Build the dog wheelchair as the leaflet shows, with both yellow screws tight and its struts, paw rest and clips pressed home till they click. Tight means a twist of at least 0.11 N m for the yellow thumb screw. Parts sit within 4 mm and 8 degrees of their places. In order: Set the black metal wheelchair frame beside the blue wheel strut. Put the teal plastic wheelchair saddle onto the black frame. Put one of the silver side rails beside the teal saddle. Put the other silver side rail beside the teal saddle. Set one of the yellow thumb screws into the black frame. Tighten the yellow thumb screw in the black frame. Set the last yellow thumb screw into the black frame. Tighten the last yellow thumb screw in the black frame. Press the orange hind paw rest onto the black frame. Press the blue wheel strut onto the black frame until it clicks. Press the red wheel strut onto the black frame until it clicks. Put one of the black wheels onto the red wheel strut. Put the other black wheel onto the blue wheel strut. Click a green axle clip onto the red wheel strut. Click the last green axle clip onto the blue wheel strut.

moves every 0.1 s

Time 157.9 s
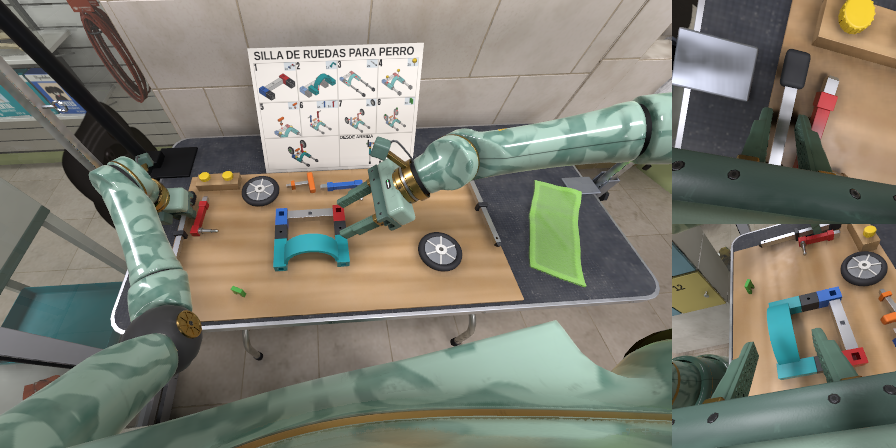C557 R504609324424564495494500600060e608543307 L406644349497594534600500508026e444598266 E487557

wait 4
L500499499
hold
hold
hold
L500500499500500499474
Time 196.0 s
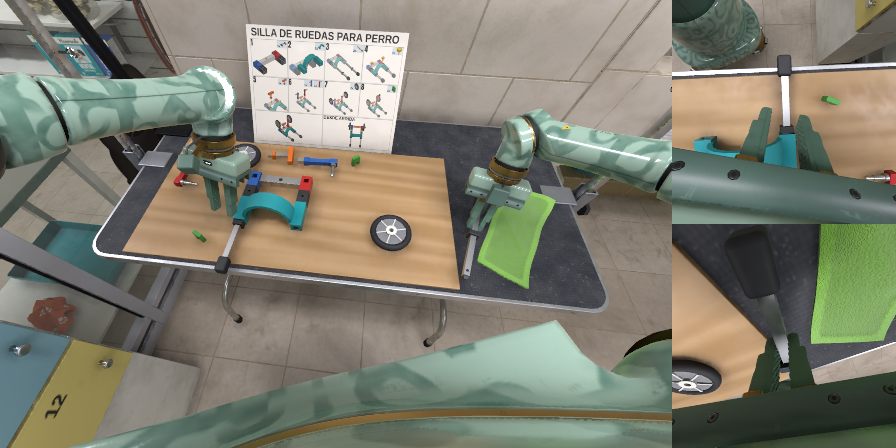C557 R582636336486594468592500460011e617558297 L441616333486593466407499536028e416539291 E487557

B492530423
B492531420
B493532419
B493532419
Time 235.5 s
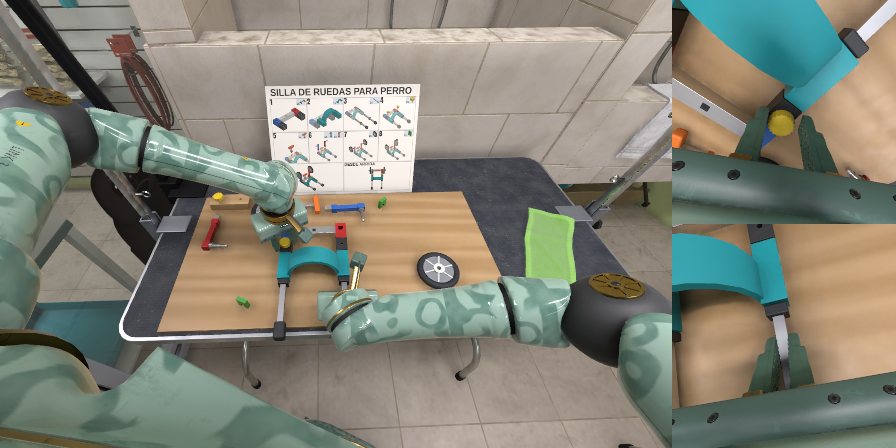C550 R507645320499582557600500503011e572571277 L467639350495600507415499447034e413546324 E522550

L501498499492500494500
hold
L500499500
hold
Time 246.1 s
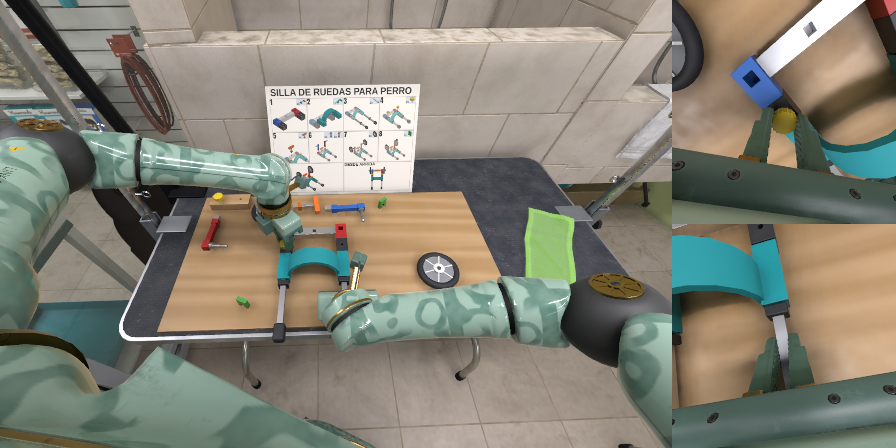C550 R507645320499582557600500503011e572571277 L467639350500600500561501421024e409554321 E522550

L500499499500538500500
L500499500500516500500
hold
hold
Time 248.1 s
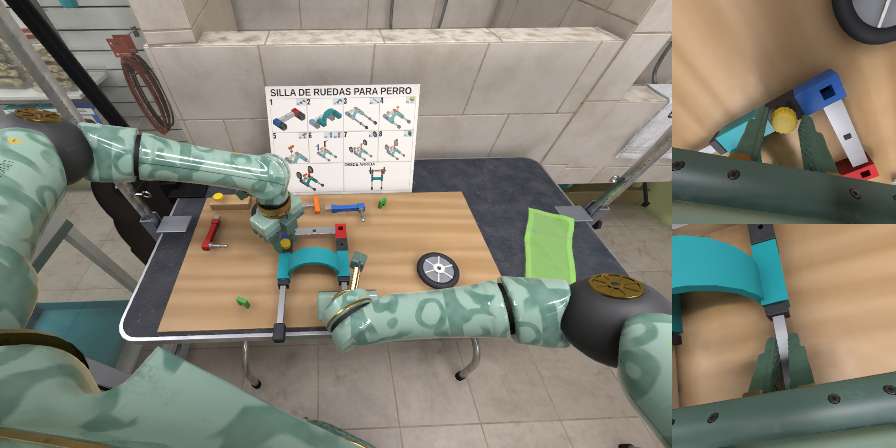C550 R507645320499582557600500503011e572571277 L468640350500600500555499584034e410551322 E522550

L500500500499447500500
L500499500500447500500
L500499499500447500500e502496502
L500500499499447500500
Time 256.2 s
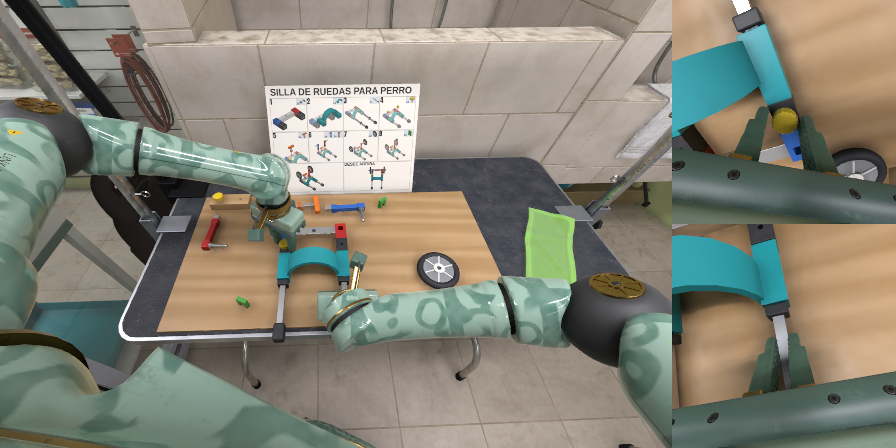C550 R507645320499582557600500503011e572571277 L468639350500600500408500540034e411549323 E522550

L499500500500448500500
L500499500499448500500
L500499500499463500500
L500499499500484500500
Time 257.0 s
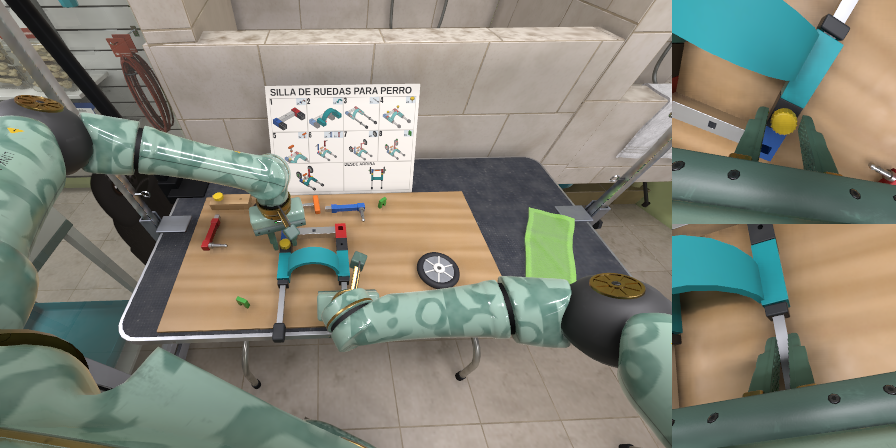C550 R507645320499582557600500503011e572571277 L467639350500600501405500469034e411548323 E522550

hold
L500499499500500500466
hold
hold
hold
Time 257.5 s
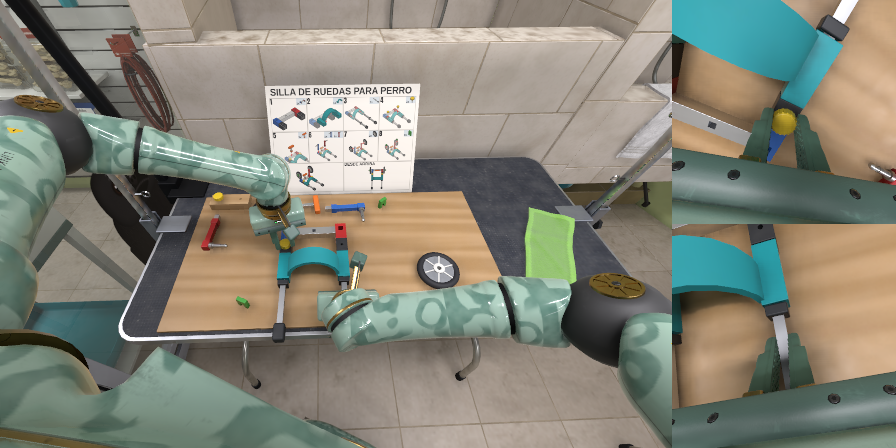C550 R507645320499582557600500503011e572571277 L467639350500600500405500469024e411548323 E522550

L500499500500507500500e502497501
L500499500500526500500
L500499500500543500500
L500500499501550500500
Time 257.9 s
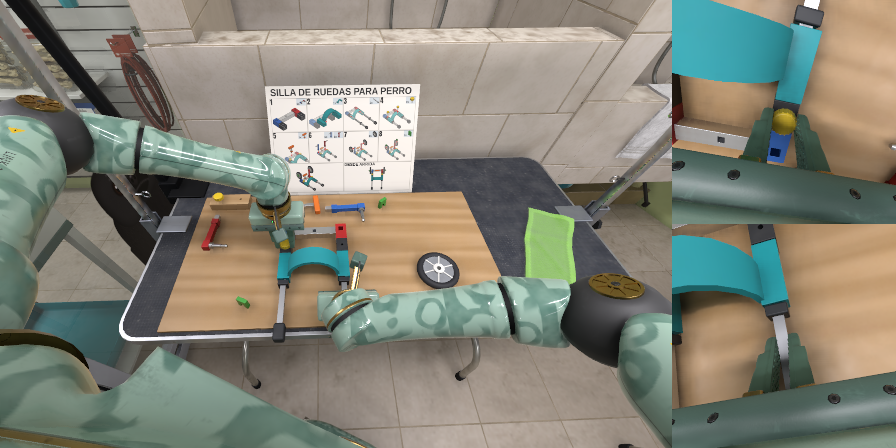C550 R507645320499582557600500503011e572571277 L467640350500600500400500494024e411548323 E522550

L500500500501551500500
L500499500501551500500
L500499500501551500500
L501499499501552500500e500500500
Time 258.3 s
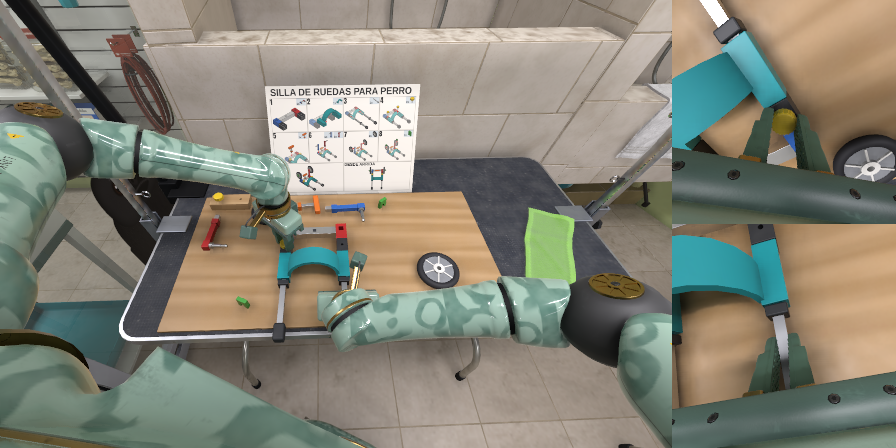C550 R507645320499582557600500502011e572571277 L467640350500600500430500572024e410550322 E522550

L501499499501552500500
L501499499501552500500
L500500499500551500500
L500500499500551500500
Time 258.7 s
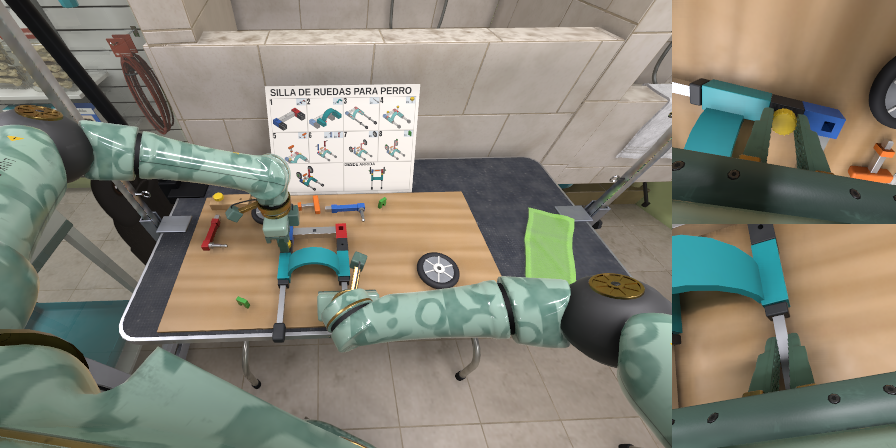C550 R507645320499582557600500503011e572571277 L467640350500600500500500600024e410551322 E522550

L501499499501552500500
L501499499501552500500e500500500
L501499499501551499500
L501499499501551499500
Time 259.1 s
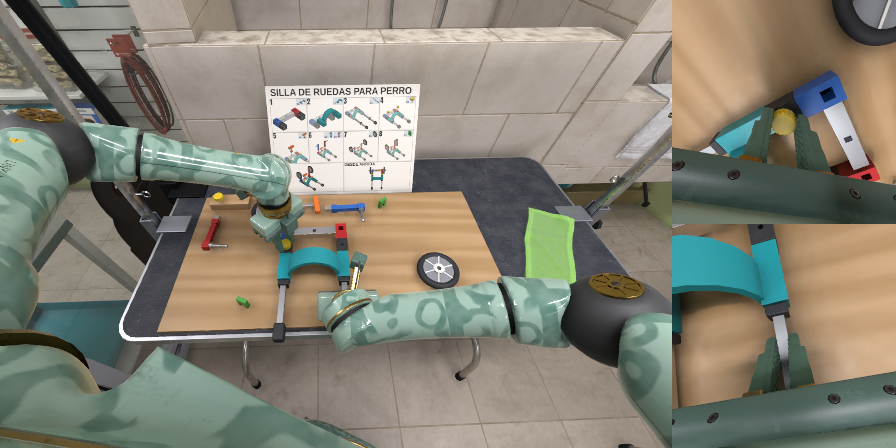C550 R507645320499582557600499503011e572571277 L467640350500600500570500572024e410552322 E522550

L500499499501552499500
L501499499500552499500
L501499500500551499500
L501499499501551499500e498500499
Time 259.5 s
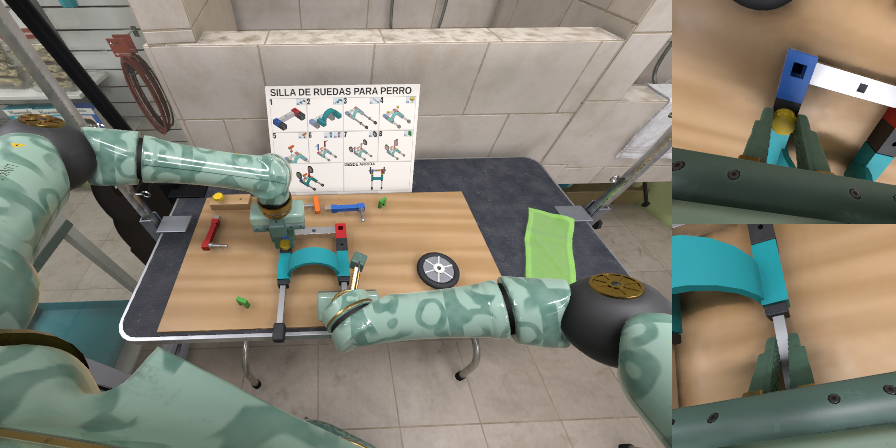C550 R507645320499582557600500503011e572571277 L467640350499600500600501503024e410553322 E522550

L501499499501552498500
L500499499500552499500
L500499499500548499500
L500499499500540499500
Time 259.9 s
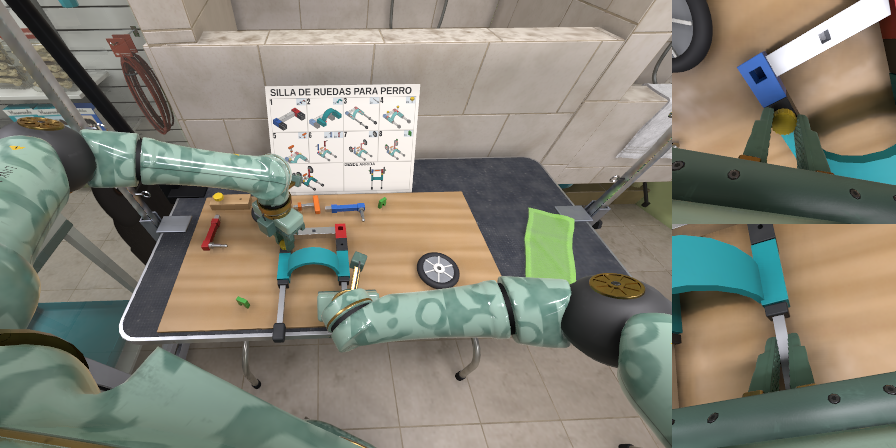C550 R507645320499582557600500503011e572571277 L467640350500600500575501434024e409554321 E522550

L500499499500532499500
L500499499500529500500
L500499499500525500500
L501499499500515500500
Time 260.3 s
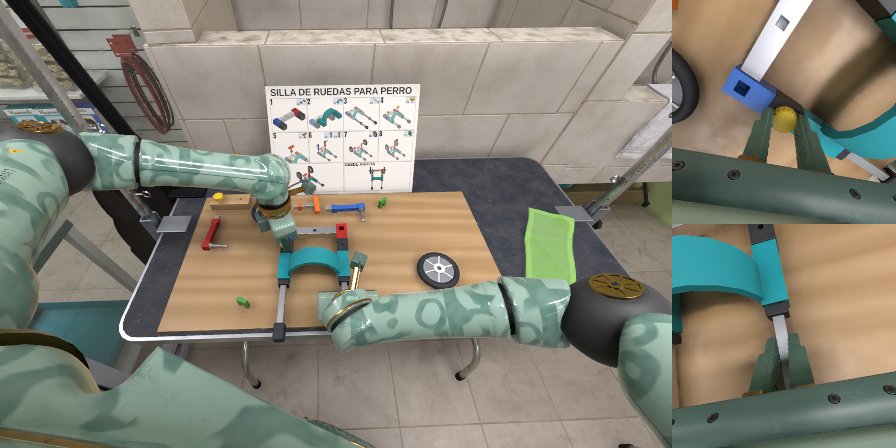C550 R507645320499582557600500502011e572571277 L467640350500600500541500409024e409555321 E522550

L501499499500506500500
hold
hold
L500500498500502500520
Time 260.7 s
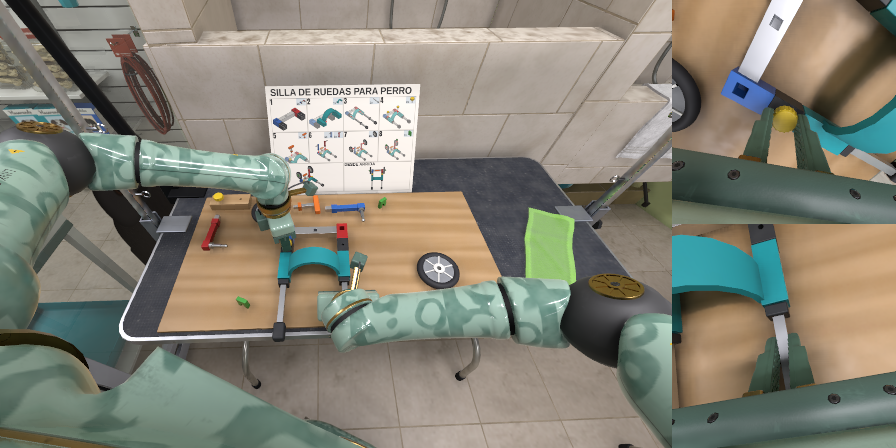C550 R507645320499582557600500502011e572571277 L467640351500600501537501407024e409555321 E522550

hold
hold
L500499500
L500498500
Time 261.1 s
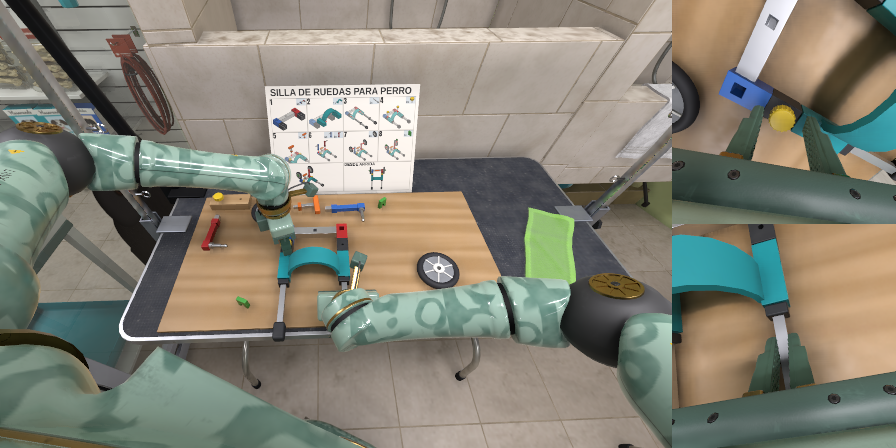C550 R507645320499582557600500502011e572571277 L467640350500600501536501407044e409555321 E522550

L500493500
L500486500500499500500
L499479501500498500500e496487501
L499477502500495500500
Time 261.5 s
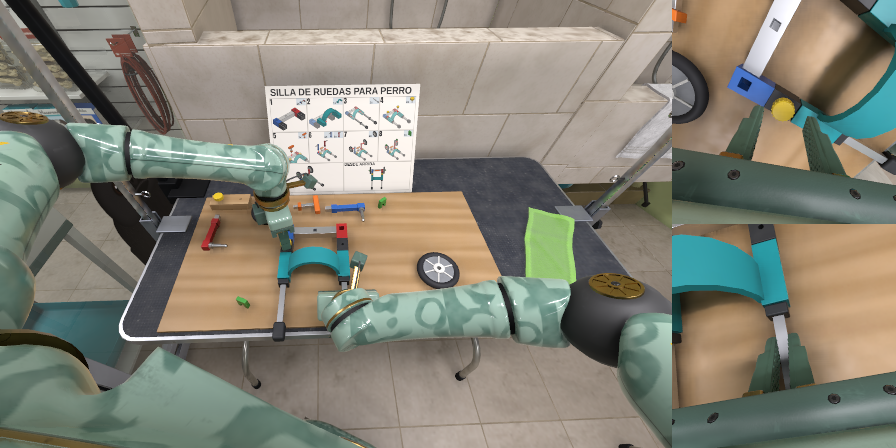C550 R507645320499582557600500502011e572571277 L467633351500600501538501407044e408552321 E522550

L498482504500490499500
L498489505501486499500
L497495507501483499500
L497498508501482499500
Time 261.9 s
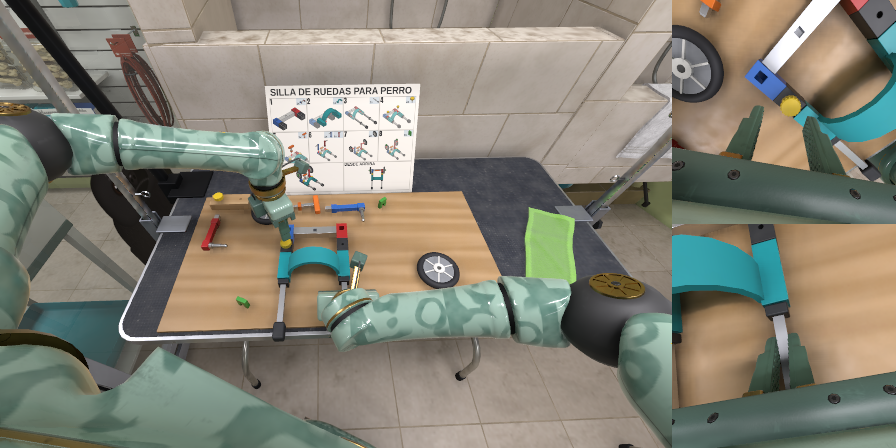C550 R507645320499582557600500502011e572571277 L466629353501600502557501418044e406549320 E522550

L497499508501481499500
L497499507501481499500
L496499507500481499500
L496499508500481499500
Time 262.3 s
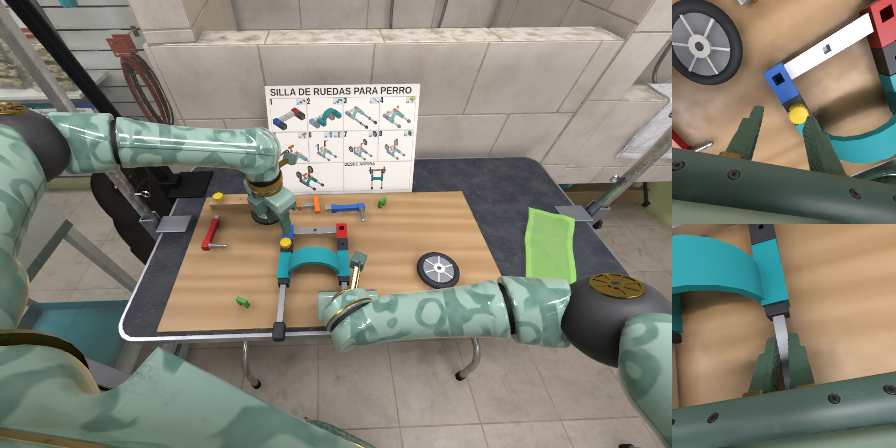C550 R507645320499582557600500502011e572571277 L465628356502600503578500438044e405548320 E522550

L496499508501481499500
L496499507501481499500
L496499507501481498500
L495499507501481498500
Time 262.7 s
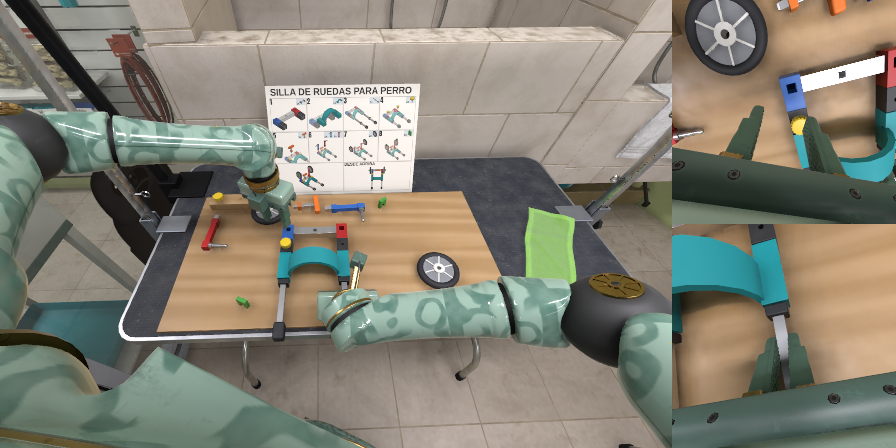C550 R507645320499582557600500502011e572571277 L463628360503600506593499463044e405548320 E522550

L495500507501481499500e501496501
L495499507500481499500
L495499507500482498500
L495499507501482498500
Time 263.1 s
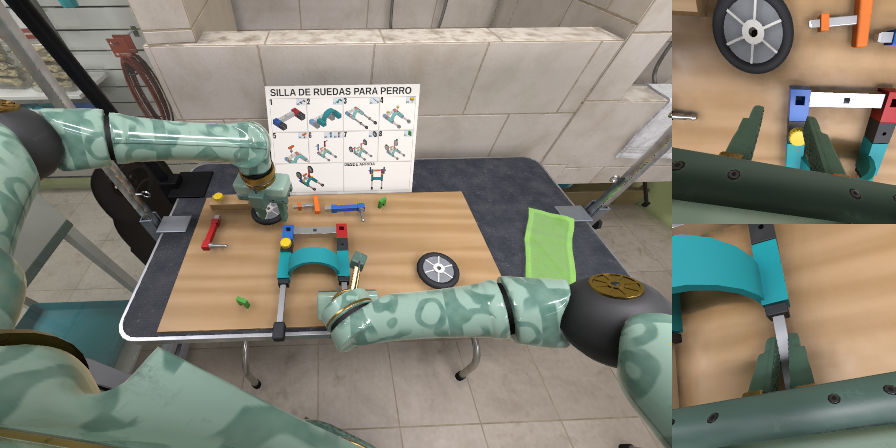C550 R507645320499582557600500502011e572571277 L461628363504600507599497490044e404547320 E522550

L495499507501481499500
L494499507501481499500
L494499507500481498500
L494499507500481498500
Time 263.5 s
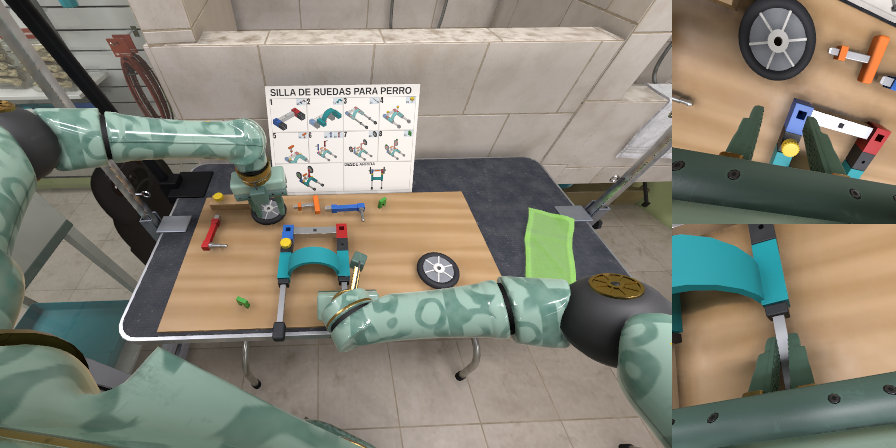C550 R507645320499582557600500502011e572571277 L458628366504600509598494519044e404547319 E522550

L494499507501481498500
L494499507501481498500
L494499506500482498500
L494499506500482498500
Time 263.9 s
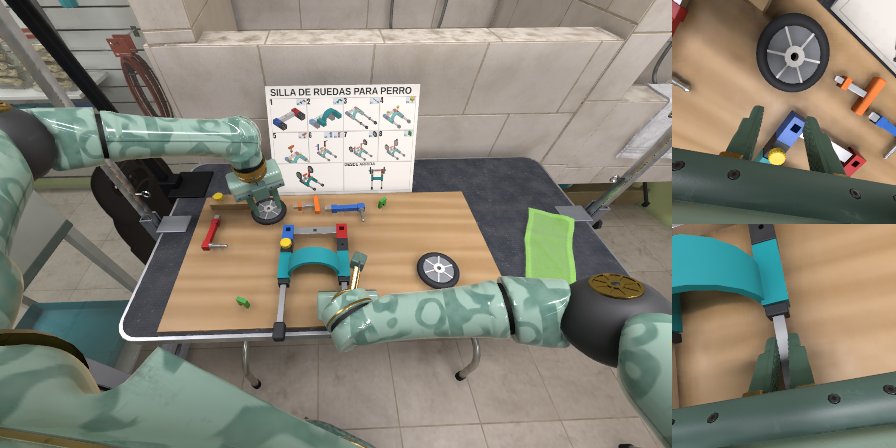C550 R507645320499582557600500502011e572571277 L455628369504599511588491546044e403547319 E522550

L493499507500481498500
L493499507500481498500
L493499506501481498500e499496500
L492499506501481498500
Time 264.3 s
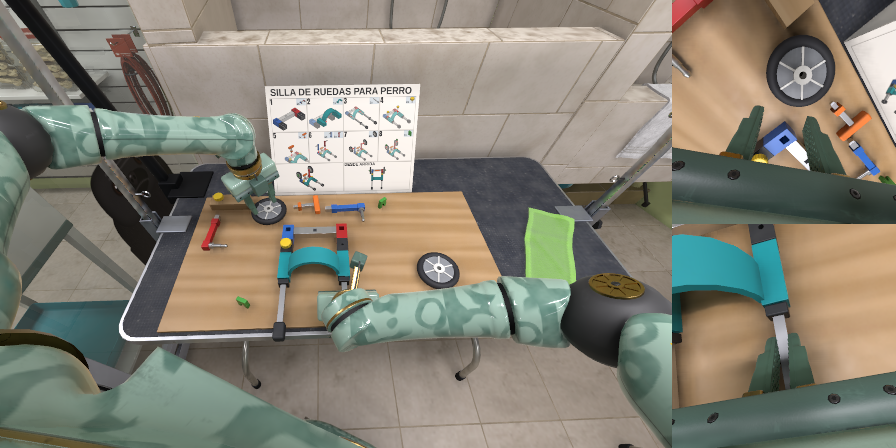C550 R507645320499582557600500502011e572571277 L452627372504599513571488569044e402546318 E522550

L493498506500481498500
L494499505500484498500
L497499503501491499500
hold
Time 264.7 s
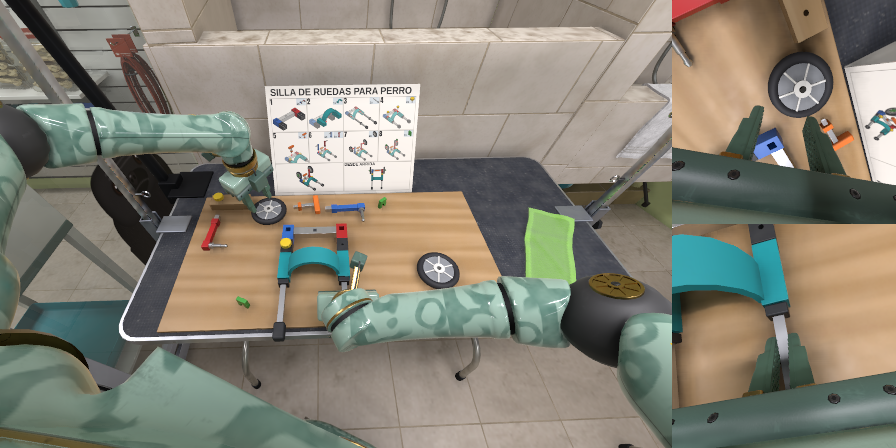C550 R507645320499582557600500502011e572571277 L450627374503599514557486581044e402546318 E522550

L500499500500500500500
hold
hold
L497499502500492499500
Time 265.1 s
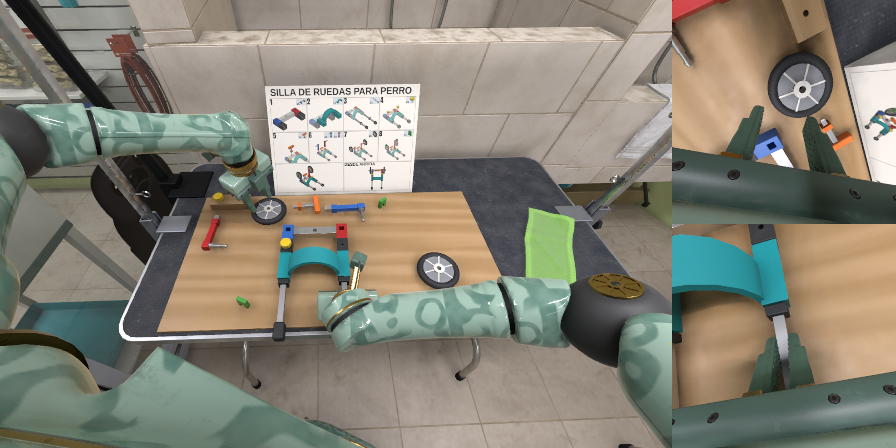C550 R507645320499582557600500502011e572571277 L450627374503599514555486582044e402546318 E522550

L494499504500484498500
L492499506500481497500
L491499506501481497500
L491499506501481497500
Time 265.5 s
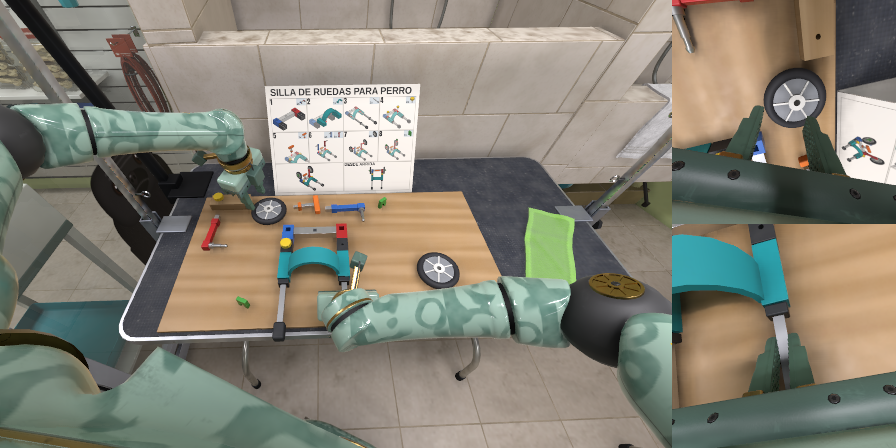C550 R507645320499582557600500502011e572571277 L446627377504599516530484594044e401546318 E522550

L491499505500481498500
L492499505500481498500
L492499505501481497500
L491499505501481497500
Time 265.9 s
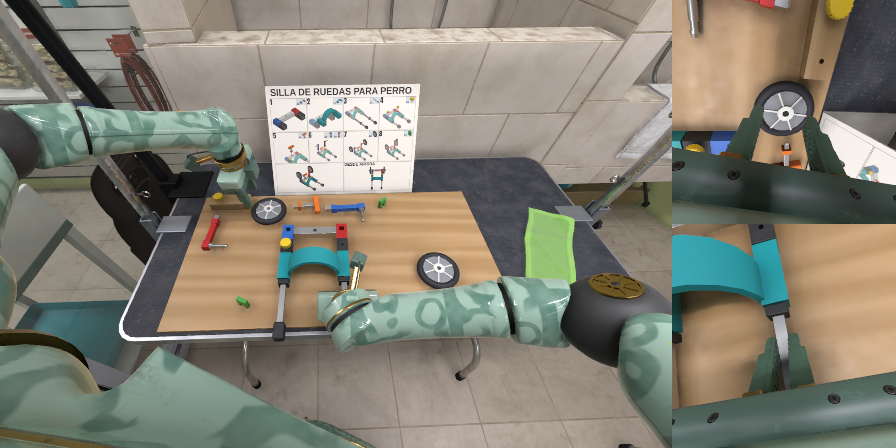C550 R507645320499582557600500502011e572571277 L443627379503598518501482598044e400546317 E522550

L491499505500482497500
L491498505500482497500e500496501
L491498505500481497500
L491498505501481497500
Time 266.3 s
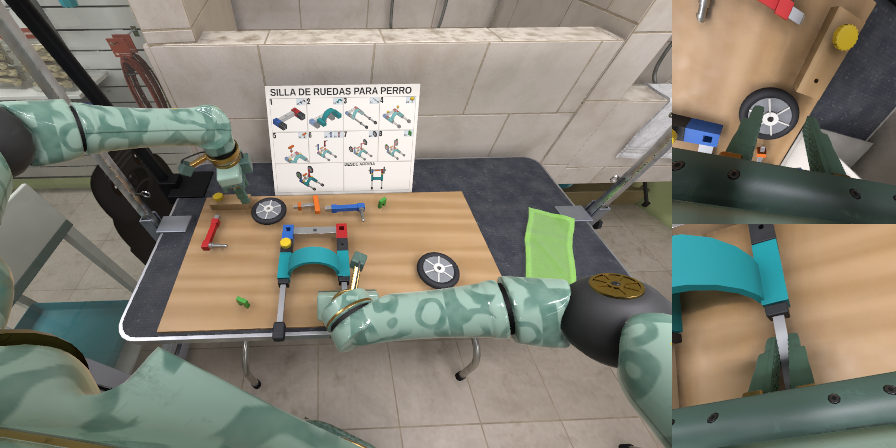C550 R507645320499582557600500502011e572571277 L439626381502598518476483596044e399545317 E522550

L490499505501481497500
L490499505501481497500
L491499505501482497500
L491499504500482497500
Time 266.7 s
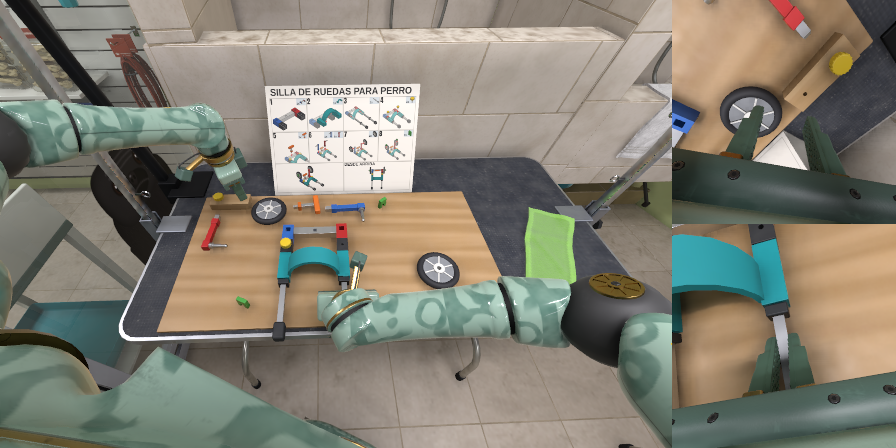C550 R507645320499582557600500502011e572571277 L435626384501598521446483583044e398545316 E522550

L490498504500481497500
L490498504501481497500
L490498504501482497500
L490499504501482497500
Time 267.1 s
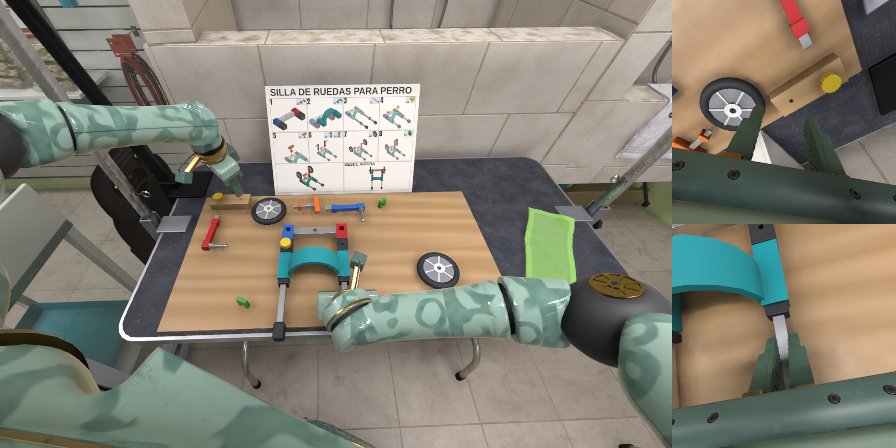C550 R507645320499582557600500502011e572571277 L431625385500598521427485567044e398545315 E522550

L489499504501481497500
L489499504501481497500
L489498504501481496500
L489498503501482496500e498497499
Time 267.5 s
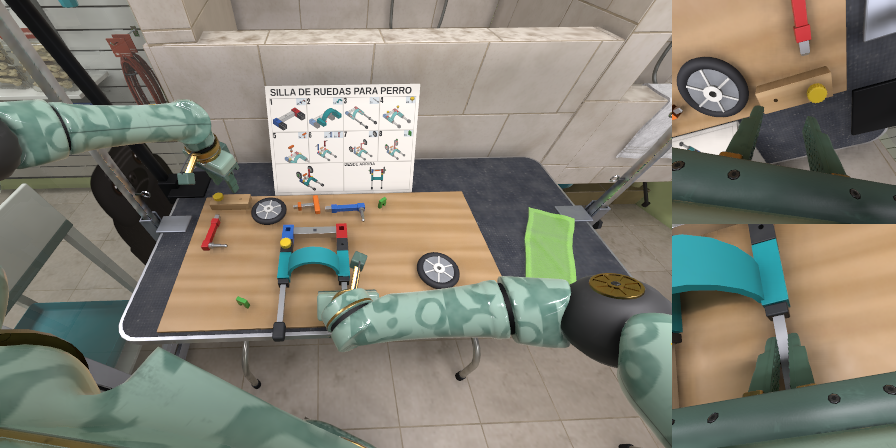C550 R507645320499582557600500502011e572571277 L425625387499597523409490540044e397545315 E522550

L489499503501482497500e499496499
L490499503501481497500
L490498503501481496500
L489498503501482496500
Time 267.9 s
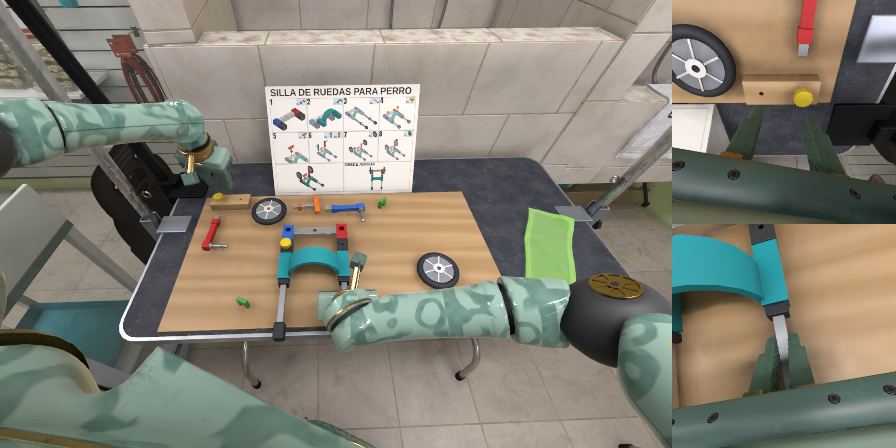C550 R507645320499582557600500502011e572571277 L421625389497597524401494512044e396544314 E522550

L489498503502482497500
L490499503502482497500
L490498503501484497500
L492498502501488497500
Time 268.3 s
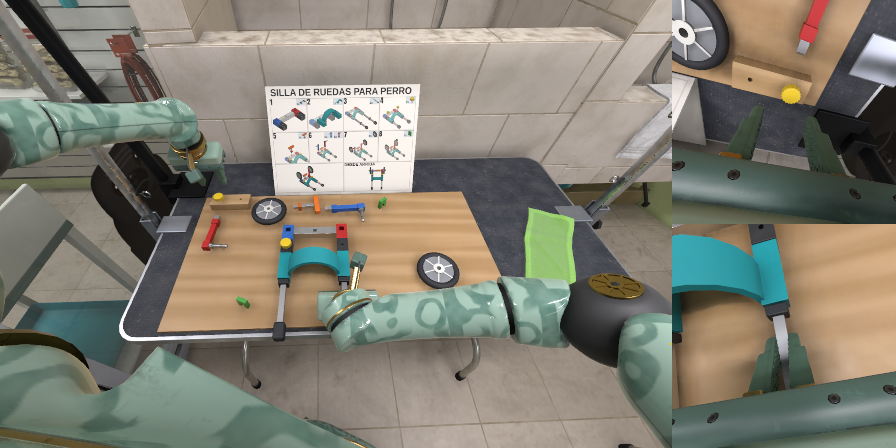C550 R507645320499582557600500502011e572571277 L416624390496597525401499487044e395544314 E522550

L495499501501492498500
L498500500500496499500
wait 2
L500499499
L500500499
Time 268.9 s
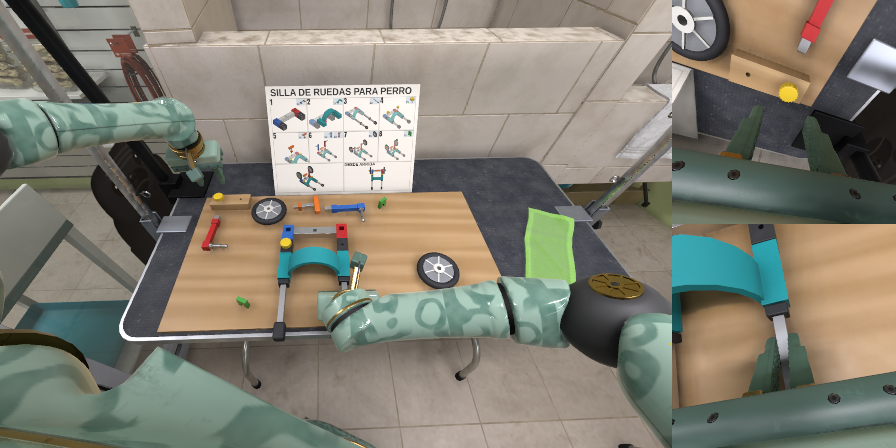C550 R507645320499582557600500502011e572571277 L415624390496597525402500482044e395544313 E522550

L499506499
L499513500500499500500
L498521500
L498527500501499501500
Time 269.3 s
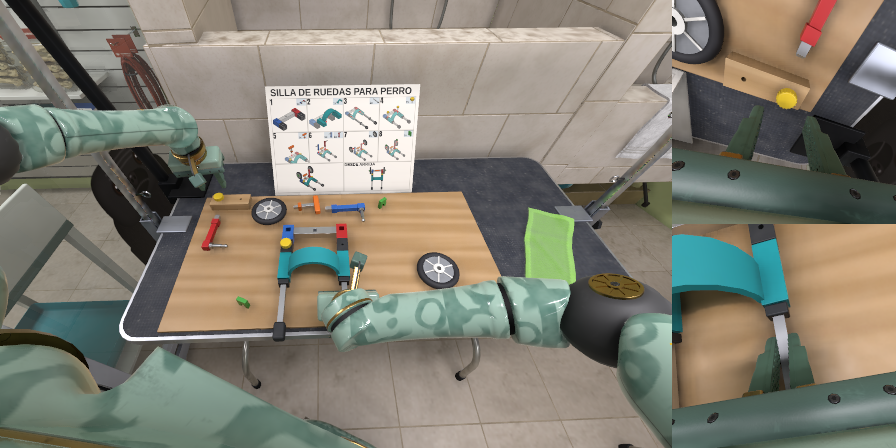C550 R507645320499582557600500502011e572571277 L415630390496597525402500481044e396546314 E522550

L498526500
L498520500
L499514500
L500508500e505502504
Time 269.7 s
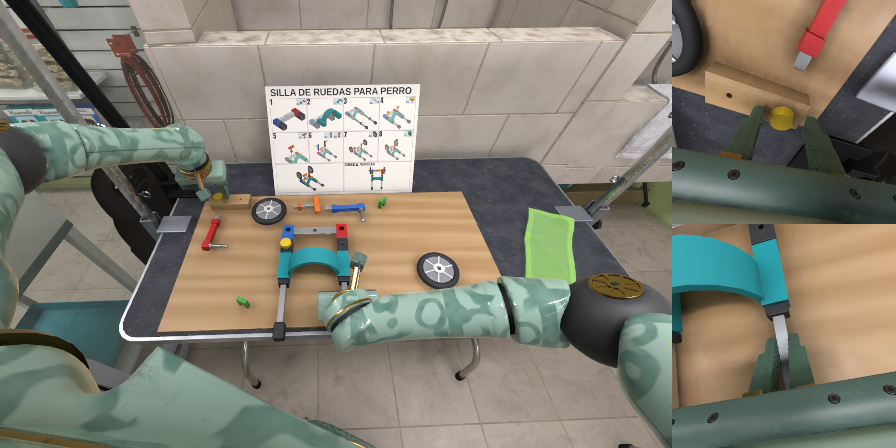C550 R507645320499582557600500502011e572571277 L414639390494596526402499480044e399551316 E522550

L501504500
L500500500
hold
hold
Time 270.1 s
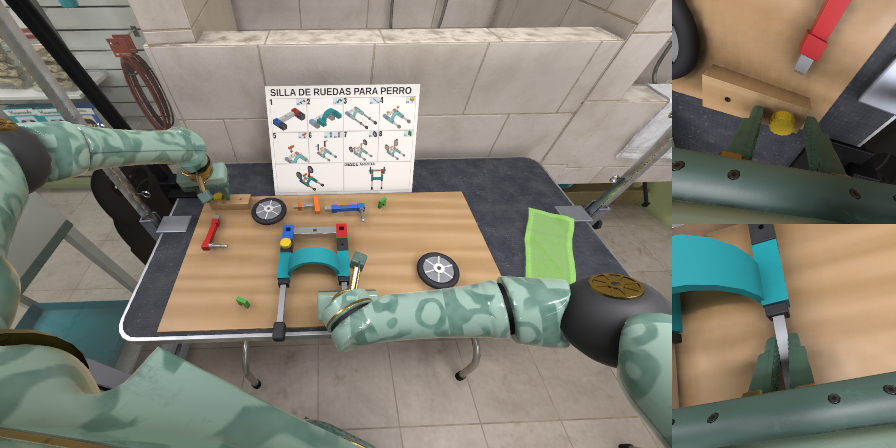C550 R507645320499582557600500502011e572571277 L414640390494596526402500480044e400550316 E522550

L500499500500499500460
L500499500500499500460
L500500500500500500474
hold
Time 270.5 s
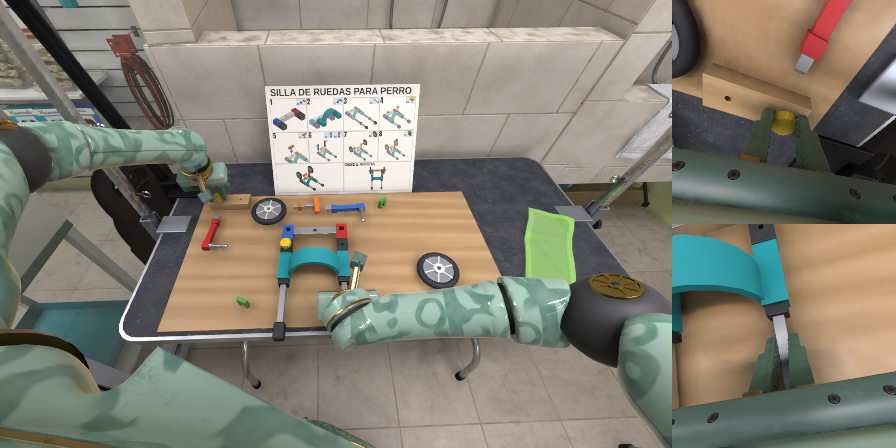C550 R507645320499582557600500502011e572571277 L414640391494596526402500480024e400550316 E522550

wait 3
R500500501
hold
R500500502
R500500502
L500499499
